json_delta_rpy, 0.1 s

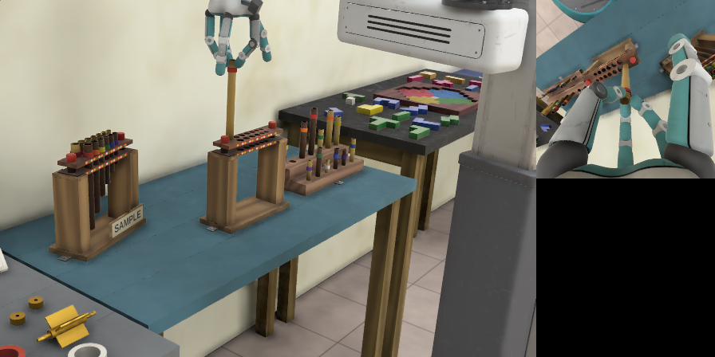R 505 149 958, 0 0 -100, 93 37 0, 11, tips 0 -13 146, 89 -29 145, 8 10 146, -8 11 146, -89 -29 145. Base. Camera -609 1001 1223, 71 -61 -34, -64 -77 5

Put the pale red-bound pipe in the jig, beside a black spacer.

{"arm": {"position": {"x": 0.2, "y": -0.3, "z": -22.5}, "grip": 0.00}}
